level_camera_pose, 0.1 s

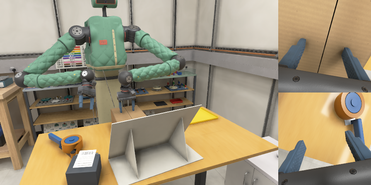R -343 407 1037, 2 84 -55, -52 -46 -72, 75. L -91 443 1054, 0 100 0, -95 0 -32, 69. Base. Camera 570, -1 30 95, 100 3 0
R414602509502584445448454428075 L477611513500600500405500468069 B500500500

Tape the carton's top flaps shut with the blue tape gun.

R406601497501592460446467423083 L477612514500600500405500468070
